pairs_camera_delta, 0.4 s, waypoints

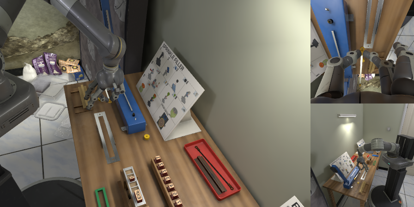R -207 -24 1098, -17 66 73, -92 15 -35, 2, tips 0 -14 175, 30 95 176, 0 11 177, -30 95 177. Base. Camera 868, 6 -74 -67

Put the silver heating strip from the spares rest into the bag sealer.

position x=+92 y=+20 z=-6 grip=-2 thumb thumb_x=+0 thumb_y=+28 thumb_z=-16 index index_x=+0 index_y=+0 index_z=+0 middle middle_x=+0 middle_y=-42 middle_z=-28 ring ring_x=+0 ring_y=+0 ring_z=+0 | base forward=+0 left=+0 turn_left=+0.0
